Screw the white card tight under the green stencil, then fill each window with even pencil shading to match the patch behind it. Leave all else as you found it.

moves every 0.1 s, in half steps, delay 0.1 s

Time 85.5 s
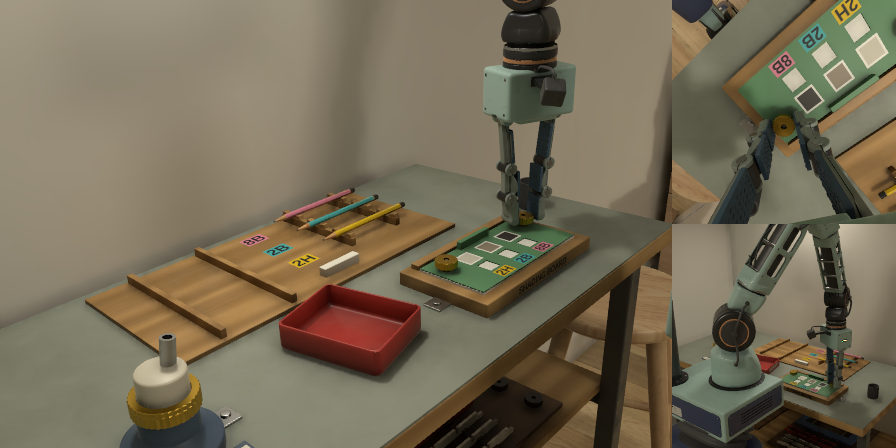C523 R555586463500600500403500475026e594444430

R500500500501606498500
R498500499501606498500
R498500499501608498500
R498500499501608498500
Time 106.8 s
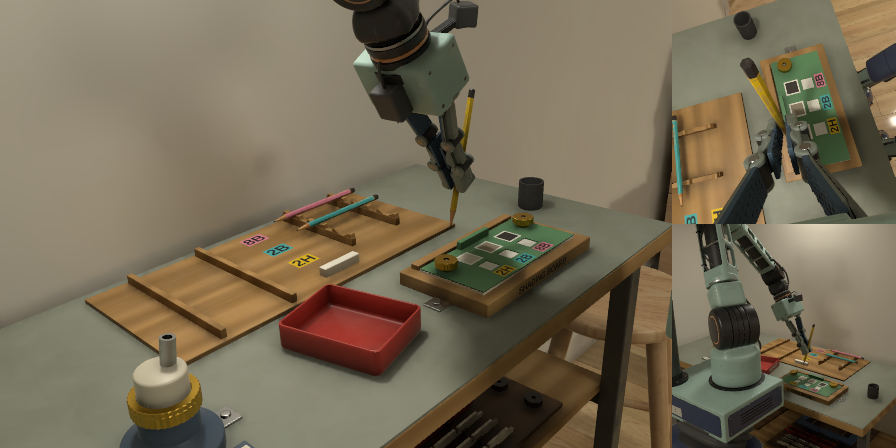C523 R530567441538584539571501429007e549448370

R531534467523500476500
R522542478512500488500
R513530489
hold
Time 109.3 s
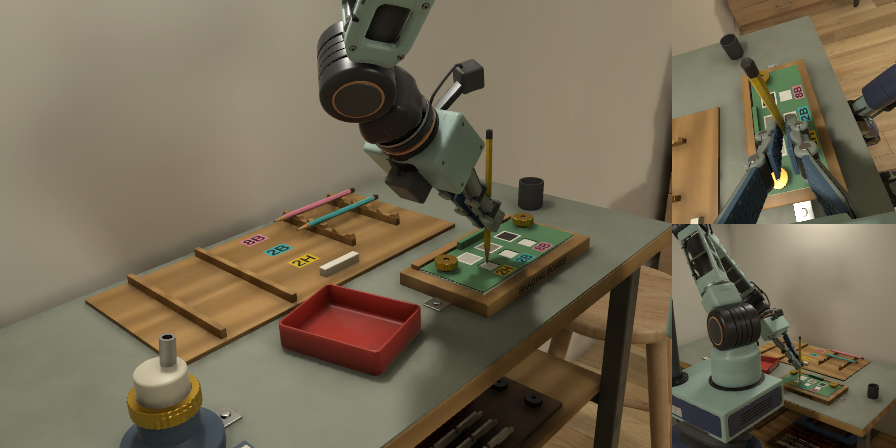C523 R536577434550571550571500429007e538462354

R499502509
R499502506
R501502503
R504502500
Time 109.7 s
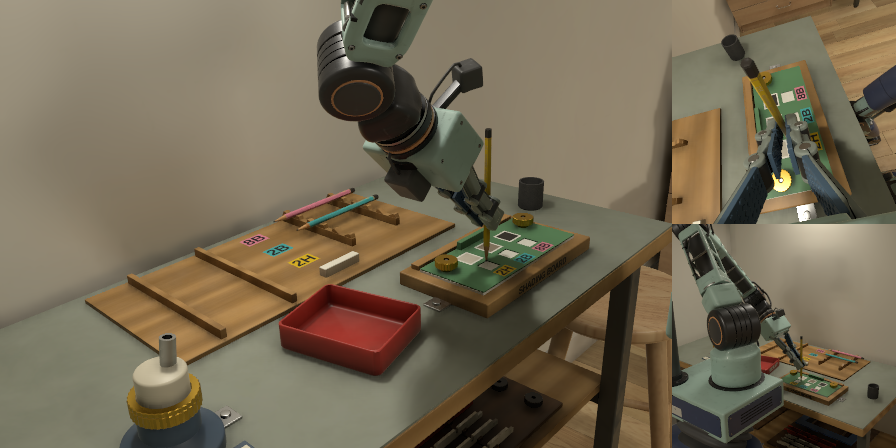C523 R536577435550571550571500429007e538462355

R507502495
R510502492
R510502492
R510502492
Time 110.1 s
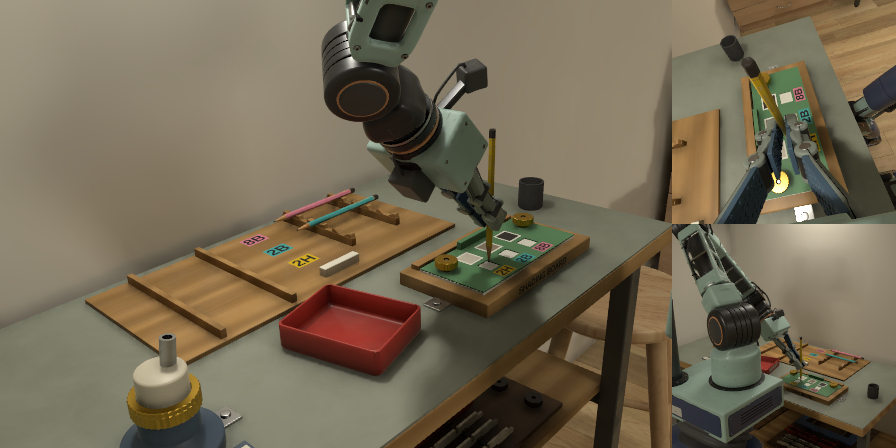C523 R537577435550571550571501429007e538462354

R510502492
R511502490
R511502490
R510502492
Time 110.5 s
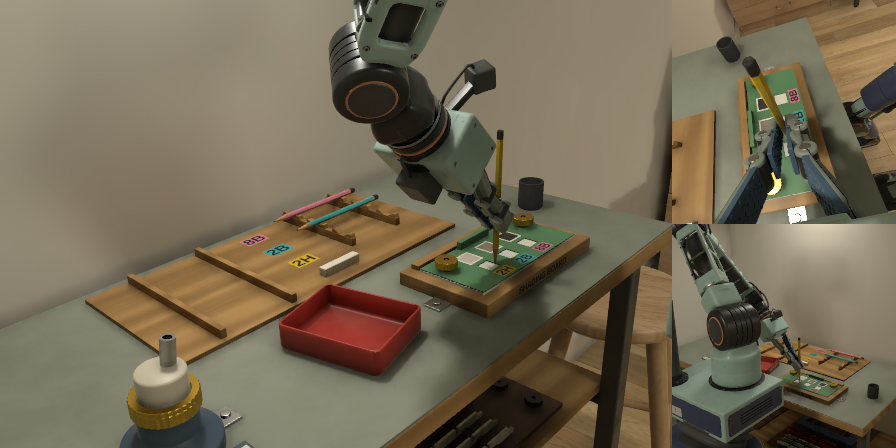C523 R538577433550571550571501429007e540461353

R501502494
R494502494
R491502492
R491502492
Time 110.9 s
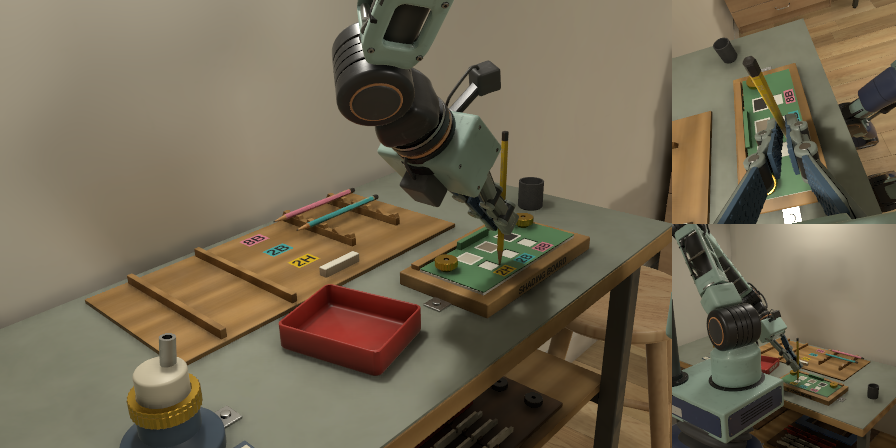C523 R539577432550570550571500429007e540461352

R491502492
R491502492
R491502492
R492502493
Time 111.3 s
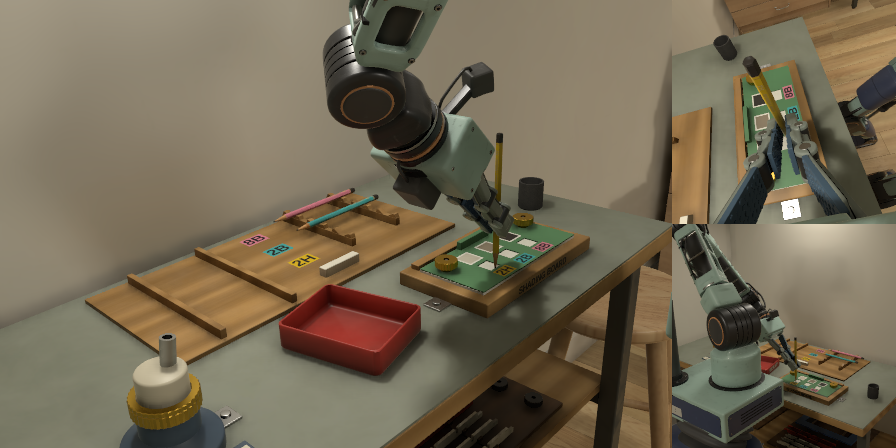C523 R537577430550570550571500429007e540462352

R492502493
R492502493
R492502498
R494502503
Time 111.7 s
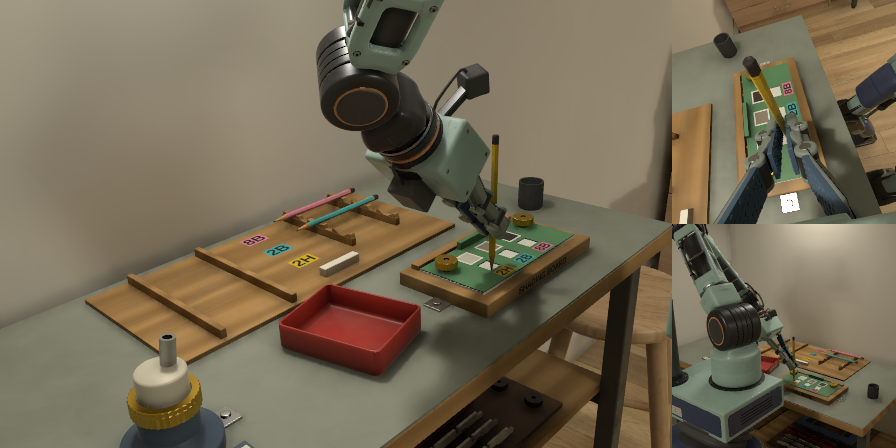C523 R536577429550570550571500429007e540462351

R492502507
R490502508
R490502508
R490502508
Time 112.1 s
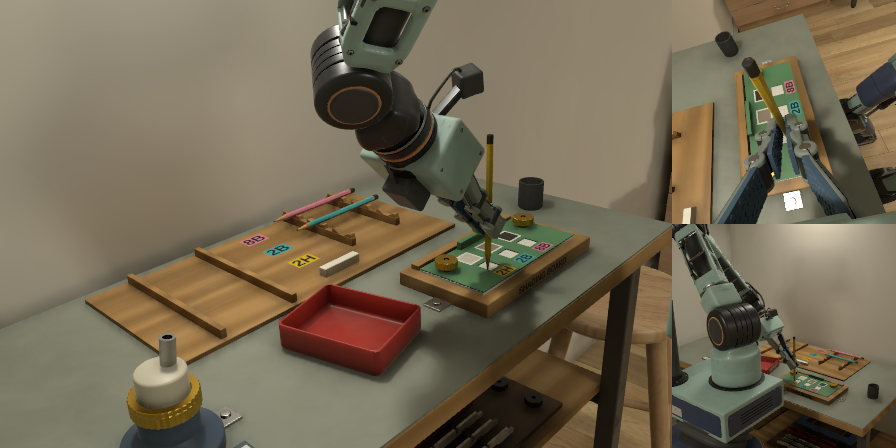C523 R535577430550570550571500429007e539462352

R489502510
R489502510
R490502508
R493502508
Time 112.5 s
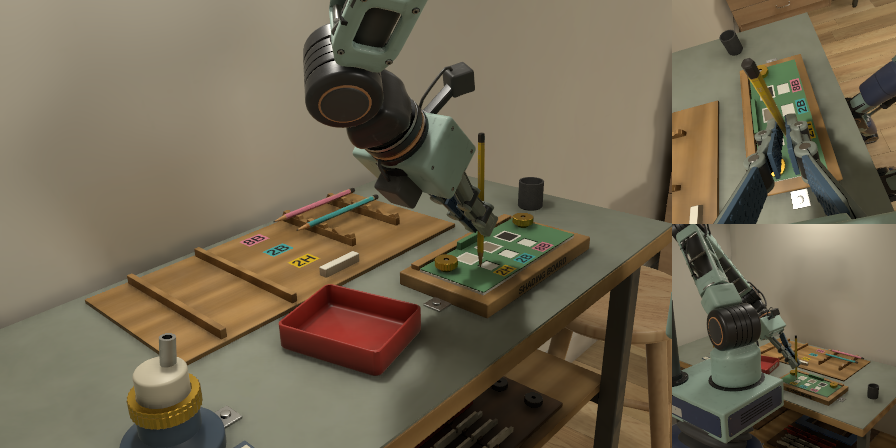C523 R533577432550571550571500429007e538463353

R498502503
R504502500
R507502495
R510502492
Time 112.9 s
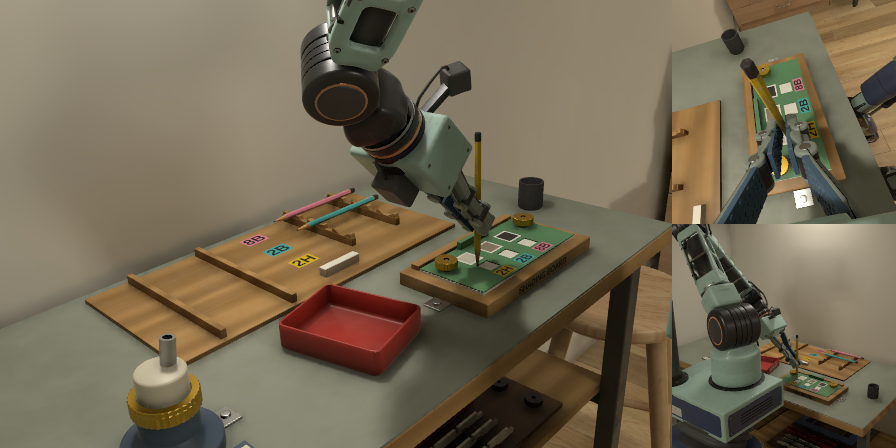C523 R532577432550571550571500429007e538463353

R510502492
R510502492
hold
hold
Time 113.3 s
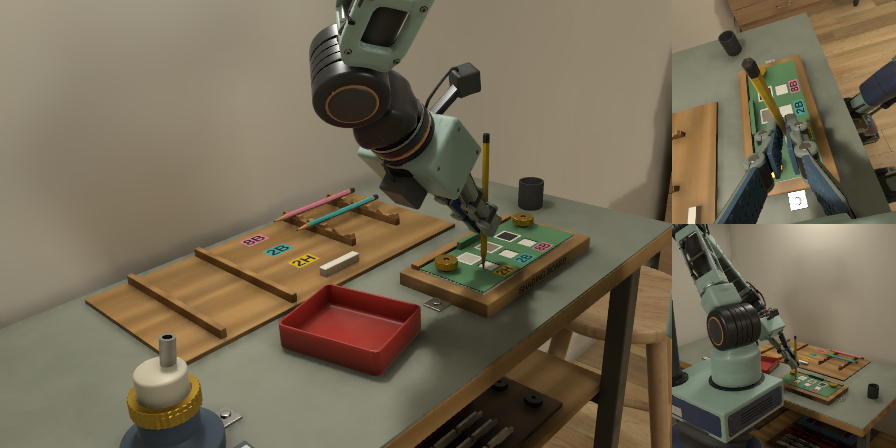C523 R534577431550571550571501429007e539462352

hold
R505502496
R508502493
R510502492
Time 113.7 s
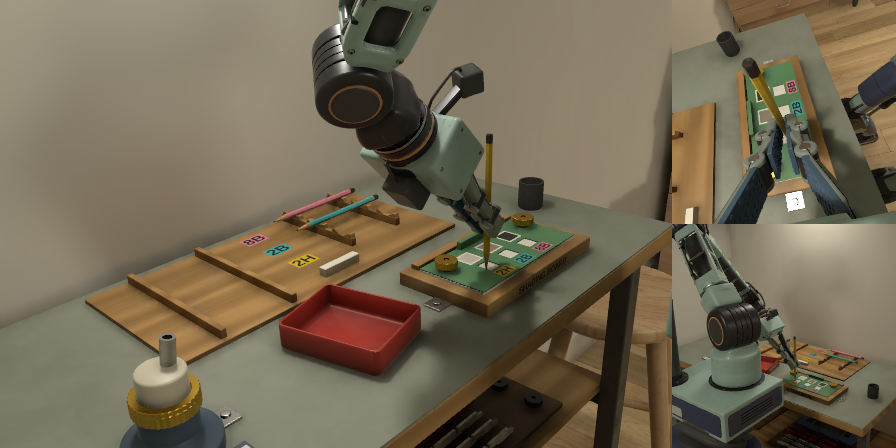C523 R535577430550571550571501429007e539462352

R508502493
R503502499
R497502505
R492502509
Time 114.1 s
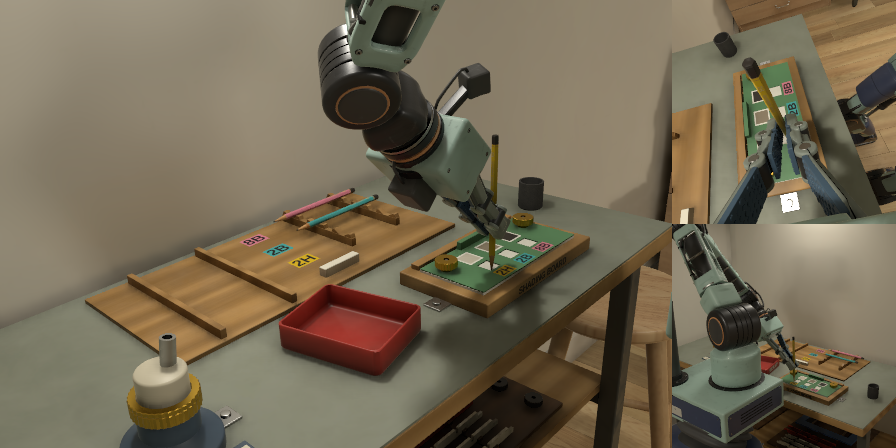C523 R536577429550571550571500429007e540462351

R492502509
R492502509
R492502509
R489502510
